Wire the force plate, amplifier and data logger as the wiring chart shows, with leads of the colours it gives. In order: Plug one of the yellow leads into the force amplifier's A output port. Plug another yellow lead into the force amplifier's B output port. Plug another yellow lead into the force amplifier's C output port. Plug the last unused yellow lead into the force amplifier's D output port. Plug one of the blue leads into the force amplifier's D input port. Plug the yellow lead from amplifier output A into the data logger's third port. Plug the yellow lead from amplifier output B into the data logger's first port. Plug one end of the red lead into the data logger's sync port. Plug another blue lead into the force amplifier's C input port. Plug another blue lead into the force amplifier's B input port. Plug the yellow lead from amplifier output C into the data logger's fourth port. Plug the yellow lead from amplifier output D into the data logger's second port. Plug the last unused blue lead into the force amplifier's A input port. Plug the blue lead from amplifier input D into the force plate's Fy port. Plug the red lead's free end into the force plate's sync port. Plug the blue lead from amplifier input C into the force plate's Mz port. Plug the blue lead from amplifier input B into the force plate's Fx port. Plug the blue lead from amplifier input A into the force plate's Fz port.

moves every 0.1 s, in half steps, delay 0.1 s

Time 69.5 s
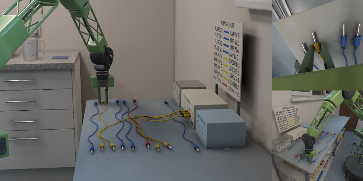C513 R458639774500600500600500506024e422488707

hold
R500500500500500500476
hold
hold
hold
hold
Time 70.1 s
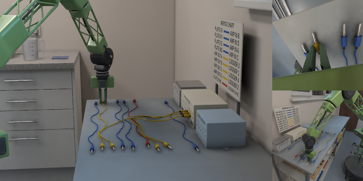C513 R458639774500600500600500506013e422489707

hold
hold
hold
R500472500500502500500
R501442498500506500500
R508408491500518500500
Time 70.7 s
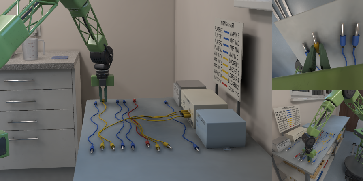C513 R458635774500600500600500505012e422487706

R522394483500530500500
R548402462499536502500
R571426441499538502500
R590462425499538502500
R596484419498538499500
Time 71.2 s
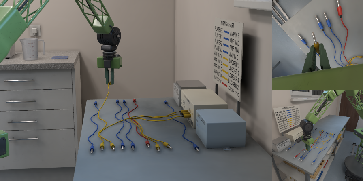C513 R470612765499600500597501476012e423473693

R600498417498538499500
R599500416500538500500
R596500412500538500500
R592502407498536499500
R587502404498536499500
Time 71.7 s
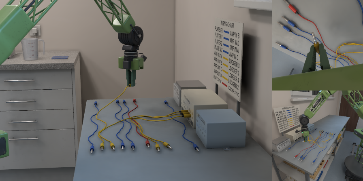C513 R496611742499600500583501444012e439470679

R580502399500538500500
R575502394500538500500
R570504390498538499500
R563504386498538499500
R559504386498536499500
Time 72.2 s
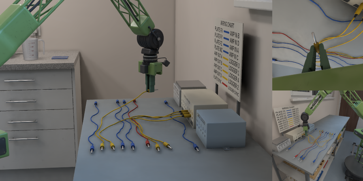C513 R516612714500600500558500419012e452468663

R553502382500536500500
R550504380500538500500
R550512380500538500500
R551524386498538499500
R555548407498536499500
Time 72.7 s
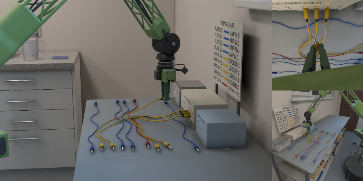C513 R531614682500600501527501404012e463465645

R553572432498534499500
R542574463500522500500
R526558488500510500500
R512530500
hold
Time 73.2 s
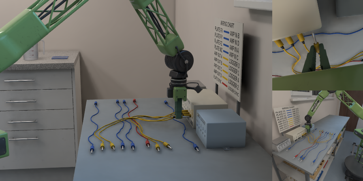C513 R541630670499600500506500400012e476476638

R500498500
hold
R502502501
R509500501
R518502502
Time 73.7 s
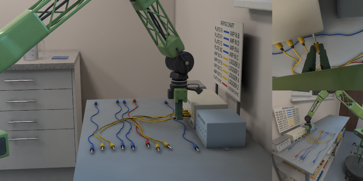C513 R542630670500600500506500400012e477477639

R528502501
R534500503
R541500502
R546500503
R537500502
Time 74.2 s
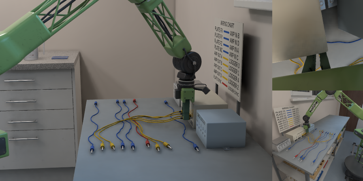C513 R550630671499600500506500400012e480481638

R525502502
R511500502
R502500501
hold
hold
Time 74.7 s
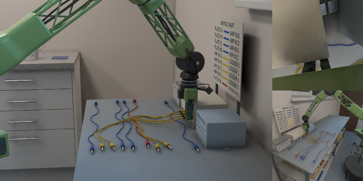C513 R552630671499600500506500400012e481482638

R501500498499500497512
hold
hold
hold
hold
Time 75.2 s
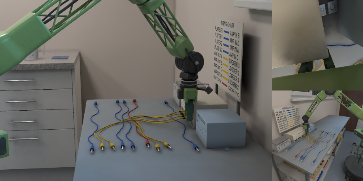C513 R552630671500600500506500400024e481482638

hold
R493480500500504500500
R482462498500508500500
R463448488500524500500
R447452478500542500500
R437464469500550500500
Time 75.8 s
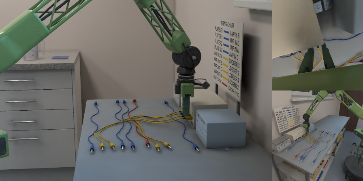C513 R548624670500600500498500400024e477476637

R432476466499550502500
R442488468501544503500
R456492477502532501500
R477496488500518500500
R492498495
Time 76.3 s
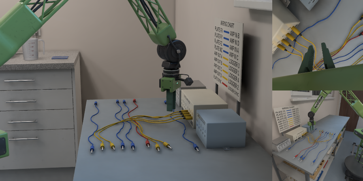C513 R532618662500600501458501409024e468464632

hold
R500500500
B499499499
B495493496
B486483489
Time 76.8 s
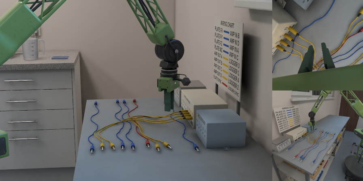C513 R531618661500600500456500410024e467463631

B475471482
B468461477
B465457475
B467458475
B473463478
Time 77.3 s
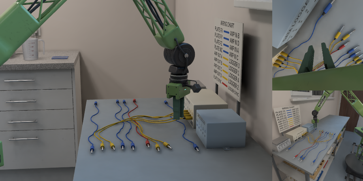C513 R538618628500600500450500413024e472463603

B481472484
B490485492
hold
hold
hold
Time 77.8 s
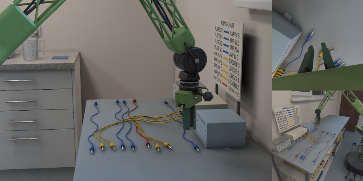C513 R543618603500600500446500416024e476463581

hold
hold
R500502500500504500500
R502508504500520500500
R502516508500538500500
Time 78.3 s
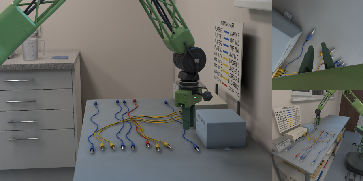C513 R543618604500600500444500417024e476463582

R502522511500548500500
R504522509500550500500
R504522509500550500500
R502522511500550500540
R502520511500548500500
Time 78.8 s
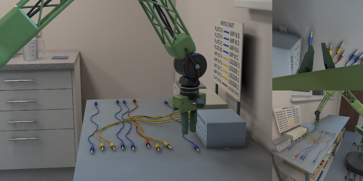C513 R544624606500600500414500450025e479467584

R504520509500548500500
R504520509500548500500
R504520509500544500500
R503512507500528500500
hold
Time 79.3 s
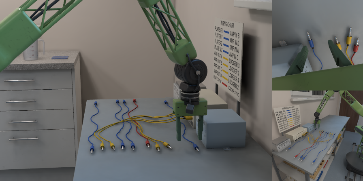C513 R545629609500600500401500490064e482471586

hold
hold
R499514502500502500500
R499528502
R499532502500502500500
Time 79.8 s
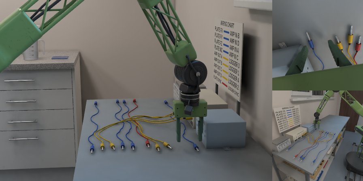C513 R545631609500600500400500492064e482472587

R500526500
R500522500
R500520500
R500510500
R500502500500500500486
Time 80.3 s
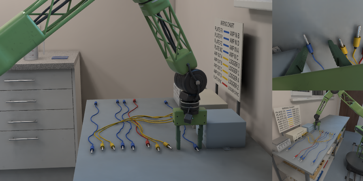C513 R545637609500600500400500493064e486477588

R500502500
R500504500500500500473
R500506500
R500508500500500500482
R500506500
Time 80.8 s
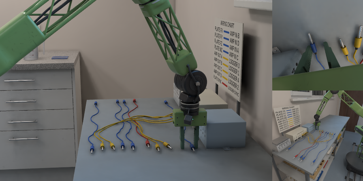C513 R545638609500600500400500493034e486477588

R500506500
R500502500500500500478
R500502500
hold
hold
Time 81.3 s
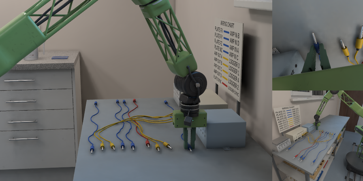C513 R545639609500600500400500493013e487478589

hold
hold
R500472500500496500500
R501438503500490500500
R498402515501474498500
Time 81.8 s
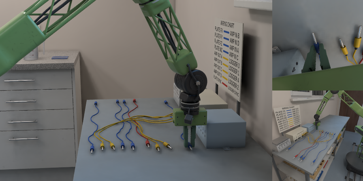C513 R545635609500600500400500491012e486477588

R496390533500458500500
R492404568500450500500
R489434602500450500500
R486470626499450502500
R485490632499448502500
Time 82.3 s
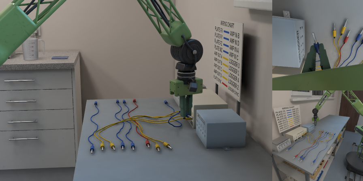C513 R543612626500600500412500453012e473464592

R485502635500448500500
R485506635503450499500
R483504634503450499500
R485504635500450500500
R485504635500450500500
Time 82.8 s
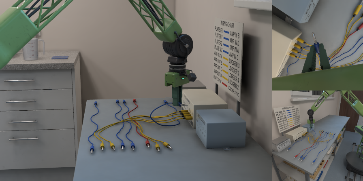C513 R538613662500600500443500418012e468470613

R485506635502450501500
R486510633503450499500
R490518631501450498500
R502546613501450498500
R517572589502454501500
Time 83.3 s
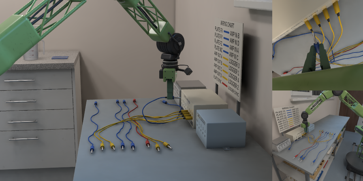C513 R535616698500600499487499401012e464483634

R524578551502470501500
R521564518501486498500
R512534500501494498500
R506512499
hold
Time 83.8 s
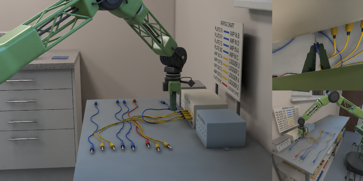C513 R539631707500600500507500400012e469500644

R501500498
hold
hold
R508500498
R517500499
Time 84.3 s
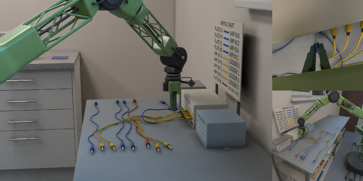C513 R539631707500600500507500400012e470500644

R529500499
R537500502
R544500502
R544500502
R537500502
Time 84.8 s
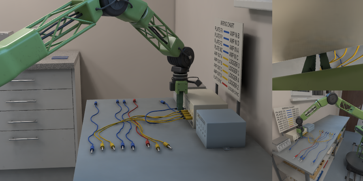C513 R547630707499600499507499400012e473506644

R525500502
R509500501
R502500501502500497500
R500500500
hold
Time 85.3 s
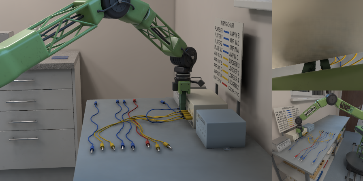C513 R549631707499600500507500400012e475508643

R501500498
hold
R501500498498502499511
hold
hold
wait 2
